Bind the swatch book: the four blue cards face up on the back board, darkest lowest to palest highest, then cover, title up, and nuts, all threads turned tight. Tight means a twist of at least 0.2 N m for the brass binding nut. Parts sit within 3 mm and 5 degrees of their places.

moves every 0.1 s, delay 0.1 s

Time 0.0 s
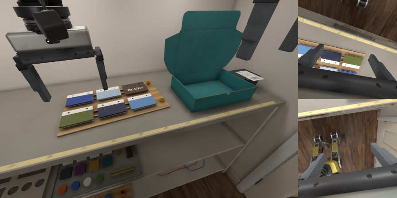C537 R550517308500600500592500538110e602482262 L456540310500600500408500462110e405497261 E478537

hold
B500500496
B500500487
B500500474
R501500500 L501500500 B500500462
B500500451
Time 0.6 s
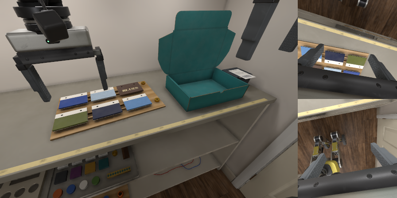C537 R550517308500600500592500538110e601482264 L456540310500600500408500462110e404497260 E478537

B500500441
R501500499 L501500500 B500500434
B500500429
B500500426
B500500425
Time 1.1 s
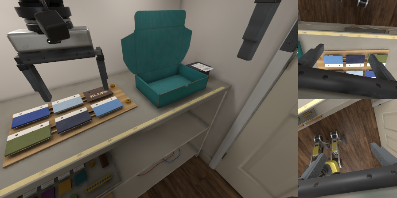C537 R550517308500600500592500538110e601482265 L457540310500600500408500462110e404497258 E478537

B500500427
B500500432
B500500438
B500500446
B500500456
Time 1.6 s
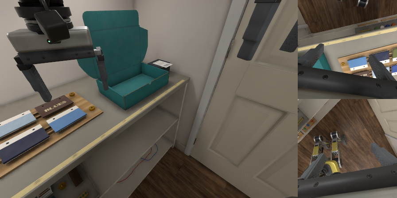C537 R550517308500600500592500538110e601482264 L457540310500600500408500462110e404496259 E478537

R499500500 L499500500 B500500468
B500500481
R499500501 B500500492
R499500501 L499500500 B503500492
B507500482
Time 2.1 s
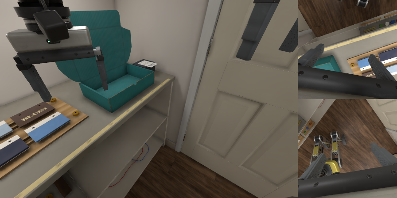C537 R550517308500600500592500538110e602482262 L456540310500600500408500462110e405497261 E478537

B512500469
B516499457
R501500500 L501500501 B520499446
B523499438
L501500500 B526499432
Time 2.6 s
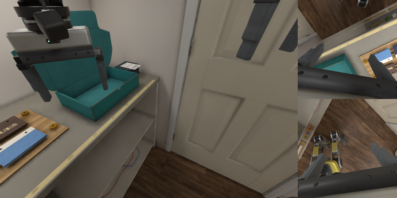C537 R550517308500600500592500538110e601482263 L456540311500600500408500462110e404497258 E478537

B527498428
B528498425
B528498425
B527498427
B525498432
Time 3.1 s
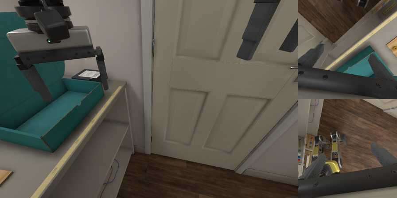C537 R550517308500600500592500538110e601482263 L457540310500600500408500462110e404496257 E478537

B523498438
B520499446
B517500455
B513500466
B508500479
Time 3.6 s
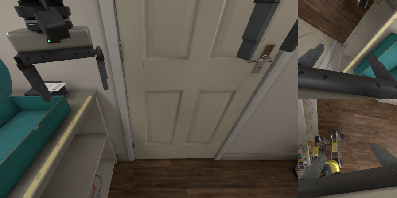C537 R550517308500600500592500538110e602482263 L456540310500600500408500462110e405496259 E478537

B503500491
R499500499 L499500499
hold
hold
R500500501
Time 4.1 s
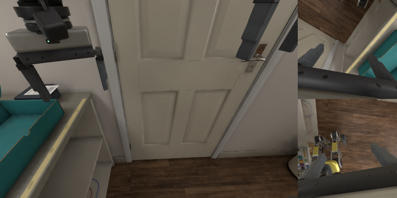C537 R550517308500600500592500538110e602482262 L456540310500600500408500462110e405497261 E478537

hold
hold
E501500
E513500
E536499
E568497
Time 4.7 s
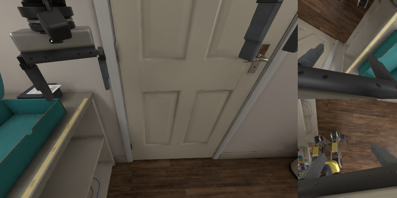C537 R552517307500600500593500536110e602482259 L459540311500600500407500464110e405497264 E479537

E599496
E625495
E644495
E653494
E652494
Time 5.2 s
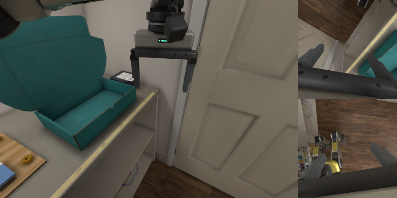C536 R587517262500600500597500476110e601483194 L512541319500600500403500524110e442497310 E514536

E641495
E620496
E592497
E558498
hold
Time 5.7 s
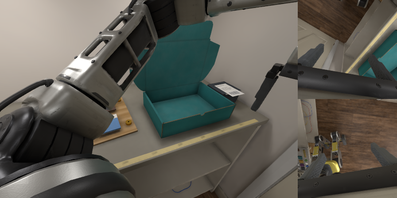C534 R587518198500600500560500420110e556483136 L566541289500600500440500580110e505498327 E553534

hold
hold
hold
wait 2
L488501510500495500460
L475502520500489500460
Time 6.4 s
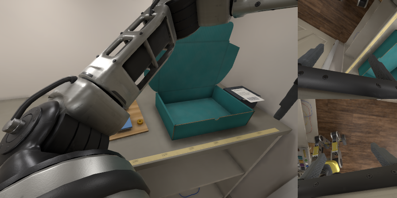C534 R585518192500600500555500416110e549483133 L569541284500600500445500584110e511498326 E557534

L466503528500485500460
L461504532500482500460
L459504534500481500500e453504524
L459503534500482501500e452506520
L459503533500482501500e452510517
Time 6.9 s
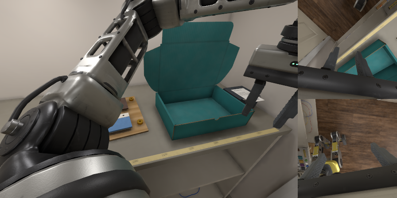C534 R585518192500600500555500416110e549483133 L551543299501600500423501564040e491500339 E557534

L459504533500481501500e451513515
L458504533500481501500
L458504533500481501500
L458505532499480500500
L457506530498479500500
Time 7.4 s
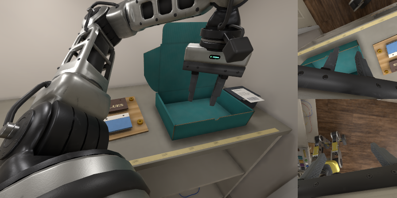C534 R585518192500600500555500416110e549483133 L528545318500600499406500533040e464508346 E557534

L457507529496477500500
L457507528494476499500
L456507526494475499500
L458508524494476499500
L470506518495482499500
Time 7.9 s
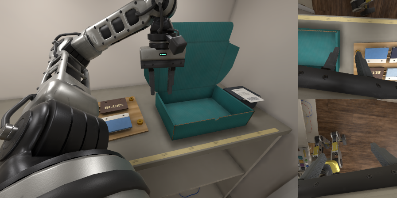C534 R585518192500600500555500416110e549483133 L504549333504600491401503489040e437526344 E557534

L482504512497489500500
Re499500500 L487503508498492500500e487505492
L487502508498492500500e486502491
L485502508498492500500e485502491
L486502508498492500500e487503491
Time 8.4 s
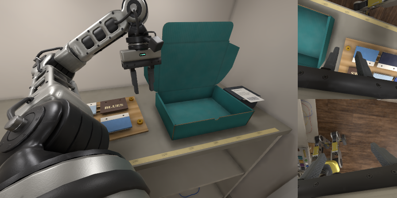C534 R585518192500600500555500416110e549483133 L492552340508599486406503466040e426534338 E557534

Re500501500 L482504512497488499500e484505487
Re500502500 L471508520495480499500e475504478
L465510525493475497500e469500471
L468511527492474492500e469494468
Re500501500 L474512528491474488500e473489468
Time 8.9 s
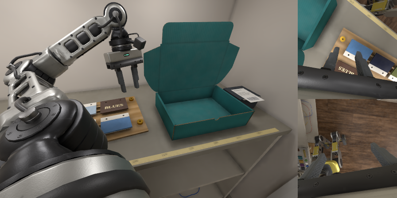C534 R585518192500600500555500416110e549483133 L479555348516597481421501439040e415536327 E557534

L479511529491475485500e481493474
L484511529492476483500
L488512529492477483500
L492512529492477483500
L495511529492477483500
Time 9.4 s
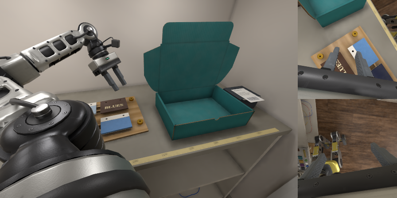C534 R585518192500600500555500416110e549483133 L468561364552583481459505409040e405534314 E557534

L499512532493477482500
L503515540496478479500
L509517545498479477500e505523505
L518518547500481477500
L526517544502483479500
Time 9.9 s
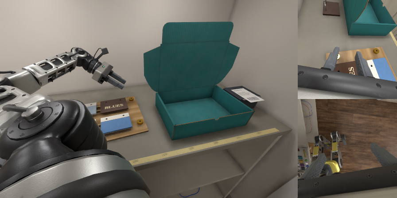C534 R585518192500600500555500416110e549483133 L468568382581559499498502400040e405542314 E557534

L533514538502486483500
L537512530502490487500
L539510522502495493500
L541509516501499497500e519502521
L543507512e520499521
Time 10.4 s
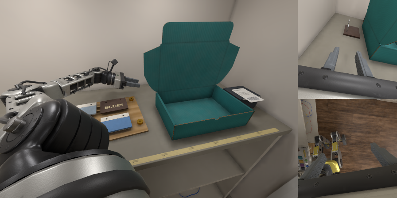C534 R585518192500600500555500416110e549483133 L485577404593530523524500403040e413550323 E557534

L540505509501500499500
L534504507501500499500
L529503505501501499500e517481519
L527503505501501499500e520467522
L528505506
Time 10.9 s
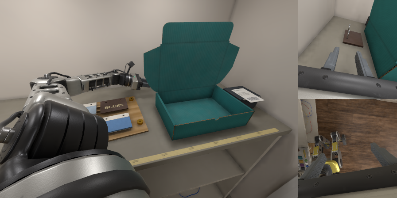C534 R585518192500600500555500416110e549483133 L505580409594527523524500403040e423546334 E557534

L526505506500500499500
L514502504
L504501500
L500499500
hold
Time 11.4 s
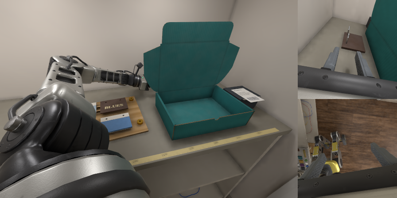C534 R585518192500600500555500416110e549483133 L514582411594526523524500403040e433536342 E557534

L504500501
L514503504
Re500500500 L525506507e527494513
L531508508e531499514
Re500501501 L532509508e531505511
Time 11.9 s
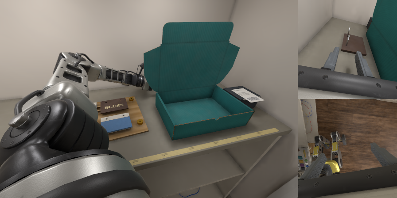C534 R585518192500600500555500416110e549483133 L520583413594526523524500403040e439534345 E557534

L530506508e528506508
Re500499500 L526505506500500500500e524507506
L524502505e520507504
L522502505e518508503
L520502505e517509503
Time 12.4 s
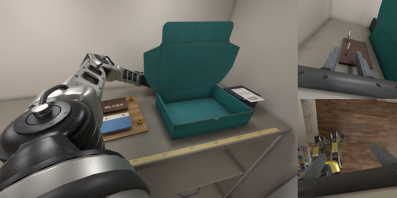C534 R585518192500600500555500416110e549483133 L535586417594526522523500403040e454537350 E557534

L517502505e515509502
L509500503e508504501
hold
hold
L500500500500500500460
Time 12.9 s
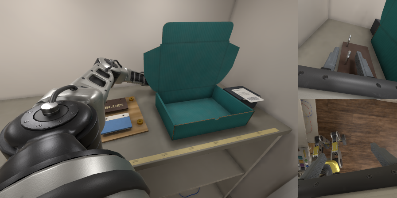C534 R585518192500600500555500416110e549483133 L543587419594526522523500403040e460540350 E557534

hold
hold
hold
hold
hold
L496494499
